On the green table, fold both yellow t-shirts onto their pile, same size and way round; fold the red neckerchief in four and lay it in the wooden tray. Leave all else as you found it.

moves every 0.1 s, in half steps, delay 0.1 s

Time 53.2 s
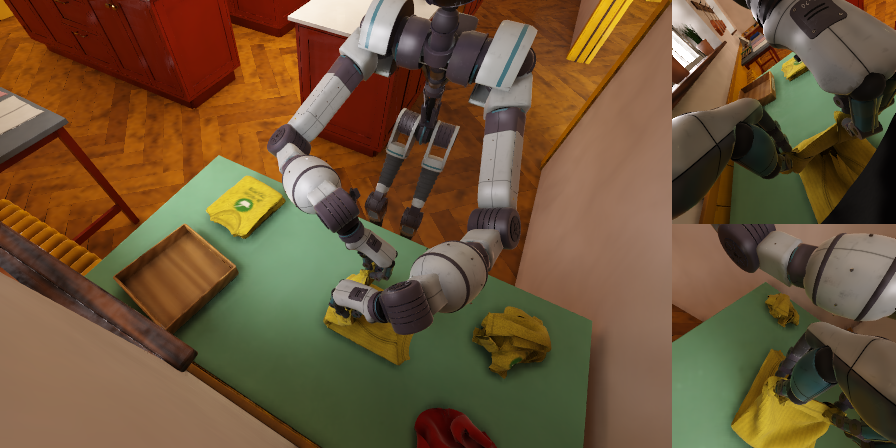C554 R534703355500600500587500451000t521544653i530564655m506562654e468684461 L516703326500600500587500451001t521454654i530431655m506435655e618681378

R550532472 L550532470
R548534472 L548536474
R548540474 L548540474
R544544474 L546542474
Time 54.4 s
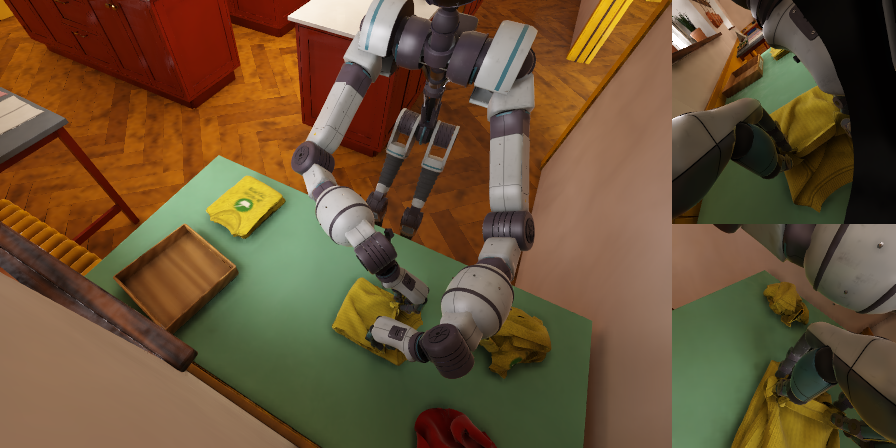C554 R557728342500600500587500451000t521544653i530564655m506562654e486691452 L539728313500600500587500451001t521454654i530431655m506435655e629686380

hold
hold
hold
R502502498 L502502500
R504506498 L504504498
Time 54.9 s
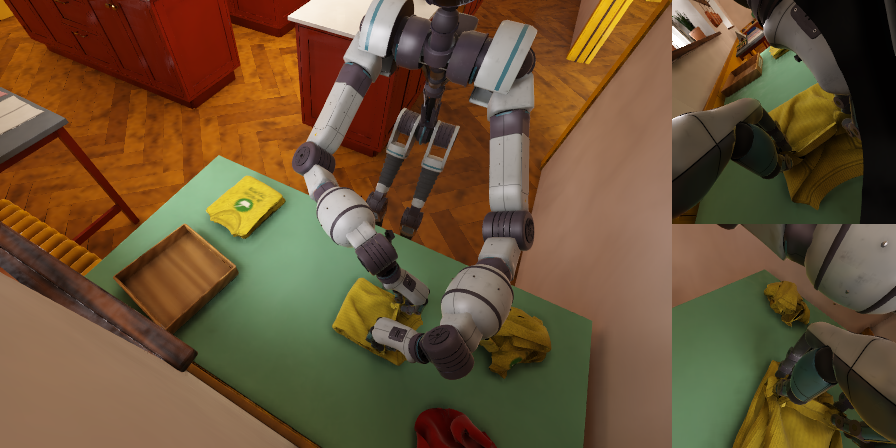C554 R557728342500600500587500451000t521544653i530564655m506562654e486691452 L539728313500600500587500451001t521454654i530431655m506435655e629686380

R506508497 L506506497
R506508497 L508506495
R504506496 L508506497
R504508498 L508506497
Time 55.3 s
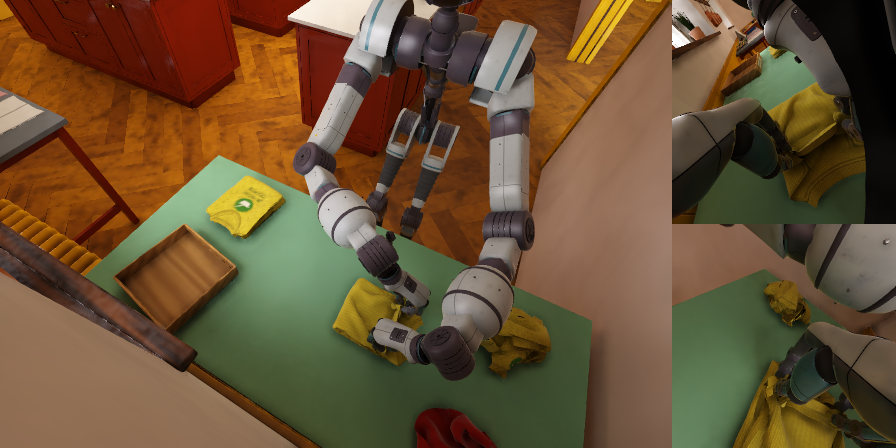C554 R558730341500600500587500451000t521544653i530564655m506562654e487691451 L540729312500600500587500451001t521454654i530431655m506435655e630686380

L504504498498500500500
R502502500 L502502498
hold
hold
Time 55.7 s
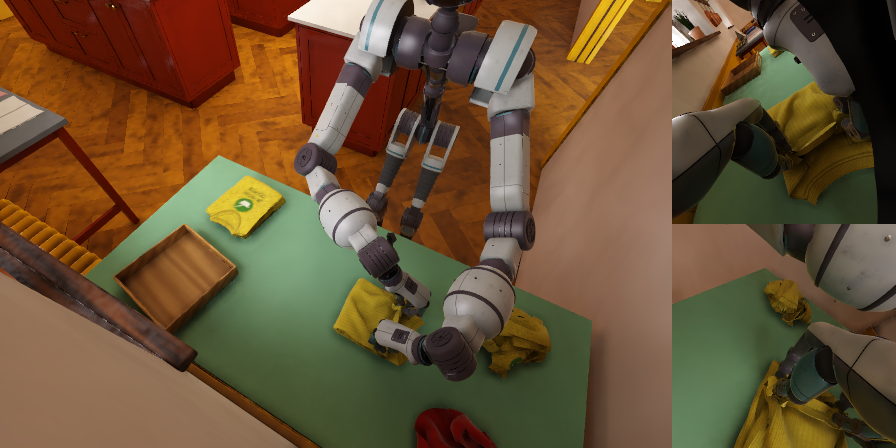C554 R558730341500600500587500451000t521544653i530564655m506562654e488692451 L541730312500600499587500451001t521454654i530431655m506435655e630687380

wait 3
R502500498t502517495i499491496m500497498 L504502498t502484494i500510496m500503498
R506500495t501503498i500504500m500509500 L508502495t501499498i500497499m500491500
R510502495502500502500t501488500i500519500m500520500 L511502493t500515500i500484500m500483500
R513502493t501482500i500523499m500526501 L513500493502500500500t500522500i500484499m500479500
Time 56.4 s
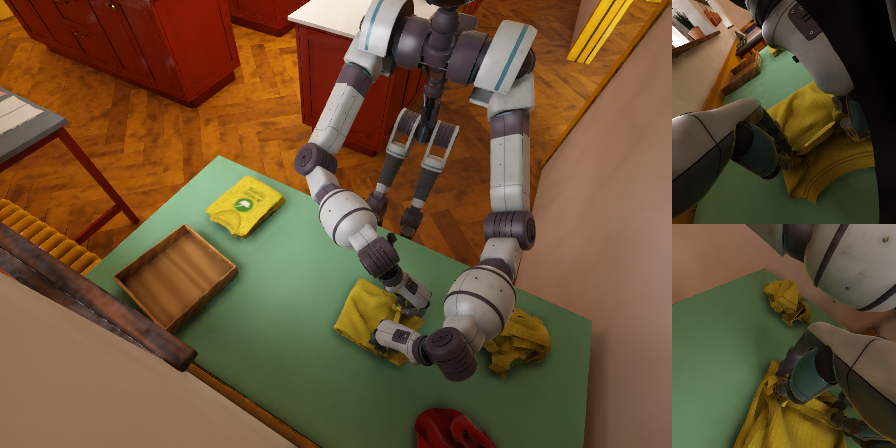C554 R559730340500600500587500451002t521545653i530568655m506567654e488691450 L542730311500600499587500451005t521454653i530428655m506430654e631687380

R515500493t500480500i500520499m500518500 L515500491t500523501i500480500
R515500493t500490500i500510500m500509500 L515500491t500511500i500489500m500489500
R513502493t500497500i500503500 L515502491t500503500i500495500
R513502491t500501500 L515502491t500499500
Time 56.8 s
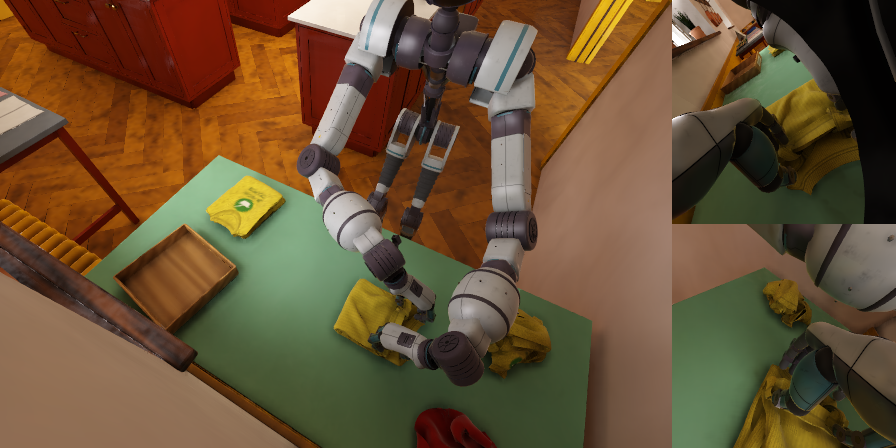C554 R562730339499600501587501451043t521526653i530589654m506588654e491691448 L545730309500600500587500451047t521477653i530408654m506411654e632686380

R513502491i500499500 L517502490i500501500
R515500491t500501500 L517500490
R517502490 L517500490
R519500490 L515500491
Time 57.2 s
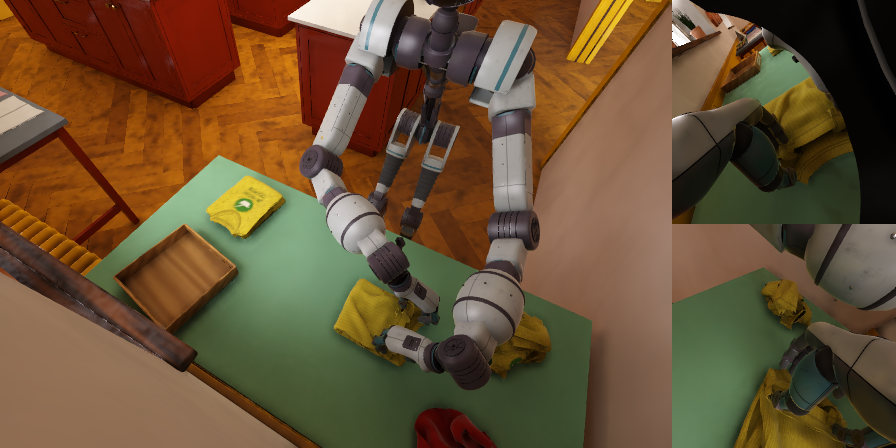C554 R565731337499600501587501451042t521527653i530589654m506589654e494690447 L548731308500600500587500451047t522476653i530409654m506409654e633685379

R517502490 L515502491
R517500490 L515502491
R517502490 L517502490
R517500490 L517500490
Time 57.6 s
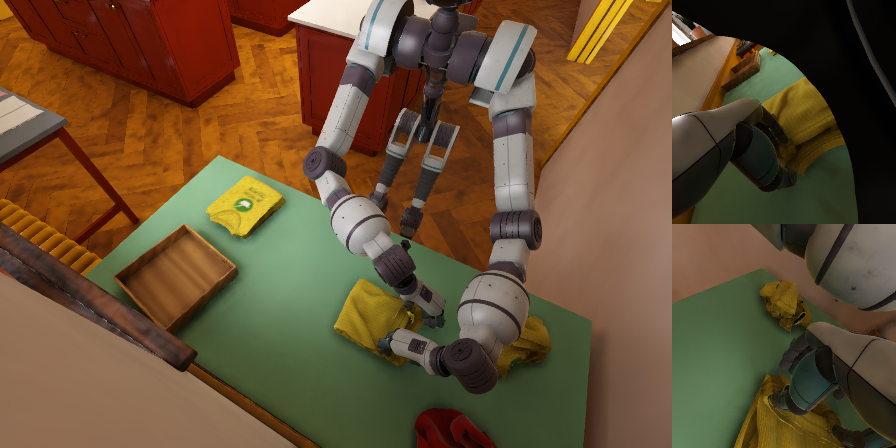C554 R568731335499600501587501451041t521527653i530589654m506589654e497690445 L551731306500600500587500451047t522476653i530409654m506409654e634684379

R517502490 L517500490
R517500490 L515500493
R517500490 L515502493
R515500491 L513502493
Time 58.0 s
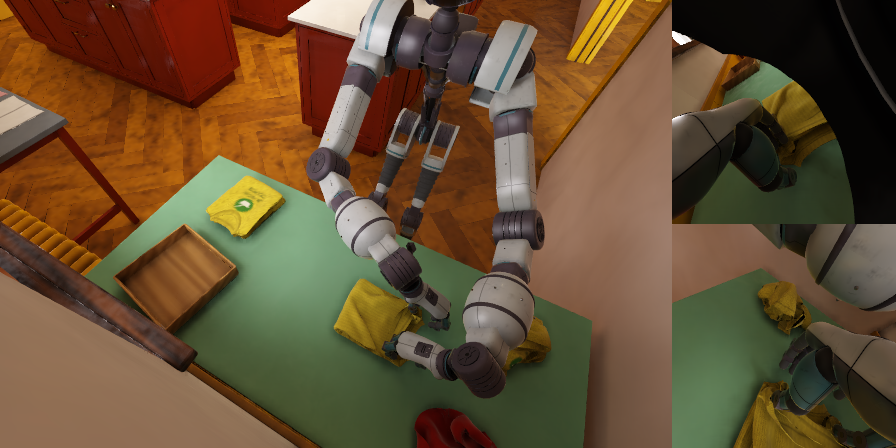C554 R572731333499600501587501451041t521527653i530589654m506589654e500689443 L554731304500600500587500451047t522476653i530409654m506409654e636684379

R513502493e503488492 L511500491
R511500493e495484490 L511500493
R509498493e493480491 L511498493
R510498495e495482490 L512498495
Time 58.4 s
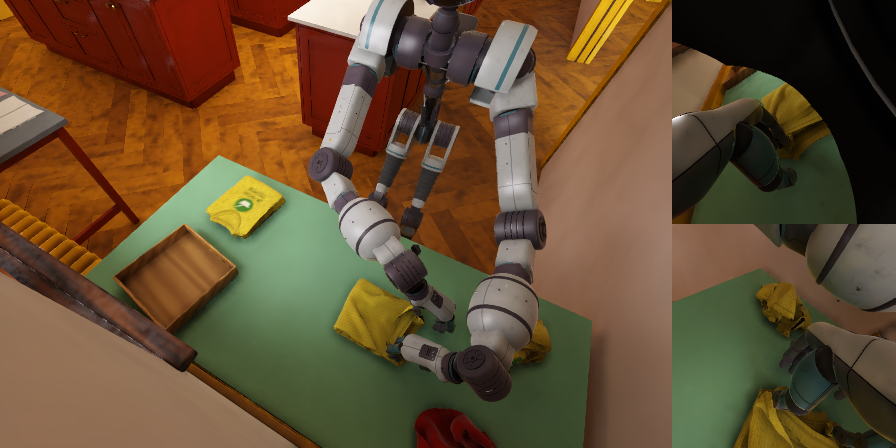C554 R574731332499600500587501451041t521527653i530589654m506589654e500686441 L557731302500600500587500451046t522476653i530409654m506409654e636683378

R510492495e493478491 L509492493
R510490495e493480491 L510492495
R510490495e493480491 L510492495
R508486495e493478489 L510488495
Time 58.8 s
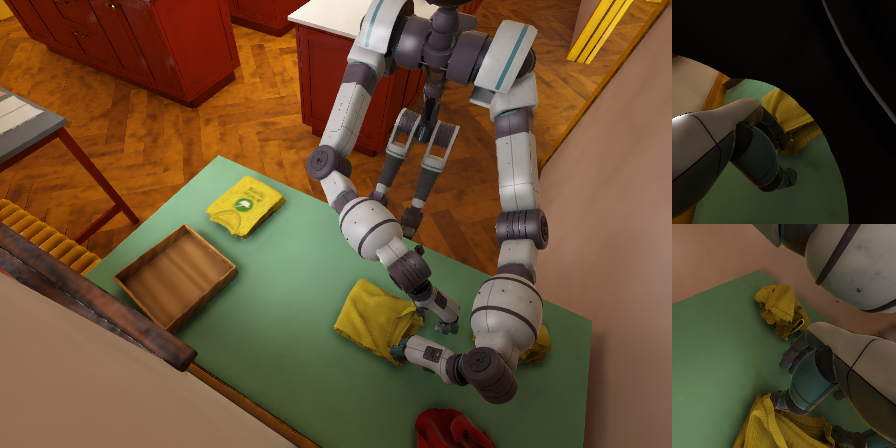C554 R576730331499600500587501451041t521527653i530589654m506589654e499682438 L559730301500600500587500451046t522476653i530409654m506409654e637682378

R508484495e497480490 L510484495
R508484495e499486492 L510482495
R508478495e499484492 L508480495
R508478497e493478491 L508480495
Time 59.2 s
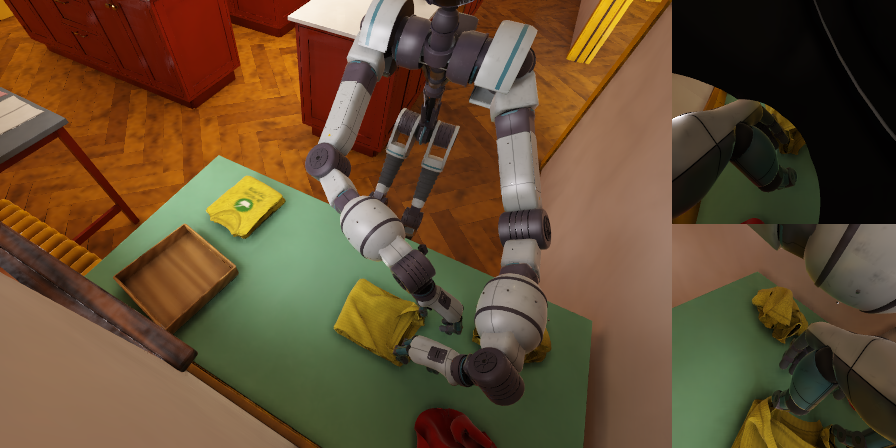C554 R578727330499600500587501451041t521527653i530589654m506589654e498678436 L561727300500600500587500451046t522476653i530409654m506409654e638681377

R506478497e491474491 L506478495
R504478498e491474491 L506478497
R504480498e493480493 L504482498
R502486500 L504486498
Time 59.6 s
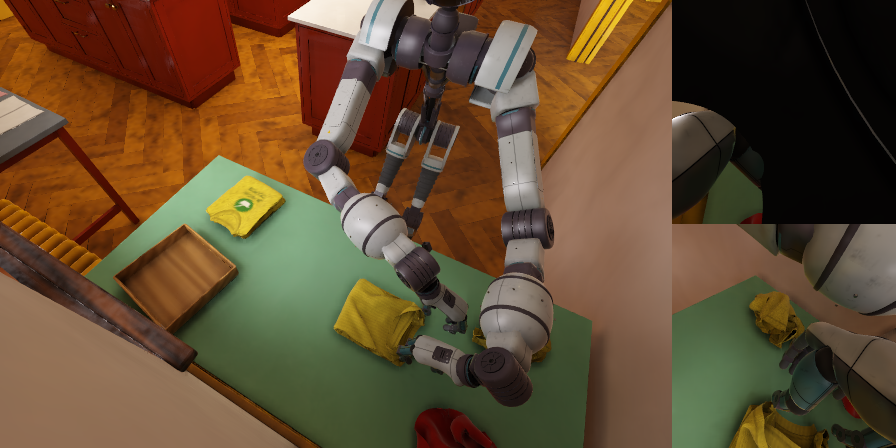C554 R579722329499600500587501451041t521527653i530589654m506589654e497673435 L562722300500600500587500451046t522476653i530409654m506409654e639679376

R502494500
hold
L500500500
R500500500
